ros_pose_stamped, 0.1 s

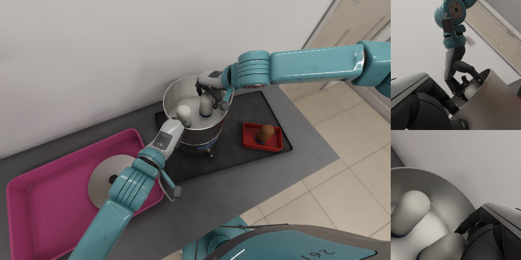R 543 -51 228, 0 -1 -100, 91 41 -1, 36, tips 16 12 124, 16 81 125, 6 44 73. L 456 63 240, 45 -40 -79, -60 52 -61, 0, tips 16 -39 124, 16 -54 125, 7 -45 63. Base. Camera 227 112 707, 41 -16 -90, -32 -95 2
right_pose: {position: {x: 0.5427, y: -0.0509, z: 0.2285}, orientation: {x: 0.545, y: 0.838, z: -0.004, w: 0.001}}
right_gripper: {position: 0.0359}
right_thumb: {thumb_x: 0.0156, thumb_y: 0.0118, thumb_z: 0.1244}
right_index: {index_x: 0.0156, index_y: 0.0815, index_z: 0.1255}
right_middle: {middle_x: 0.0063, middle_y: 0.0438, middle_z: 0.0733}
left_pose: {position: {x: 0.4560, y: 0.0625, z: 0.2398}, orientation: {x: -0.390, y: 0.863, z: -0.292, w: 0.131}}
left_gripper: {position: 0.0000}
left_thumb: {thumb_x: 0.0156, thumb_y: -0.0394, thumb_z: 0.1235}
left_index: {index_x: 0.0163, index_y: -0.0545, index_z: 0.1246}
left_middle: {middle_x: 0.0066, middle_y: -0.0450, middle_z: 0.0626}
base: {forward: 0.0000, left: 0.0000, turn_left: 0.000}

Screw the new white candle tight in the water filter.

right_pose: {position: {x: 0.5439, y: -0.0505, z: 0.2288}, orientation: {x: 0.391, y: 0.920, z: -0.002, w: -0.003}}
right_gripper: {position: 0.0360}
right_thumb: {thumb_x: 0.0157, thumb_y: 0.0111, thumb_z: 0.1244}
right_index: {index_x: 0.0155, index_y: 0.0822, index_z: 0.1255}
right_middle: {middle_x: 0.0063, middle_y: 0.0439, middle_z: 0.0738}
left_pose: {position: {x: 0.4566, y: 0.0628, z: 0.2388}, orientation: {x: -0.390, y: 0.862, z: -0.295, w: 0.133}}
left_thumb: {thumb_x: 0.0176, thumb_y: -0.0537, thumb_z: 0.1184}
left_index: {index_x: 0.0205, index_y: -0.0346, index_z: 0.1157}
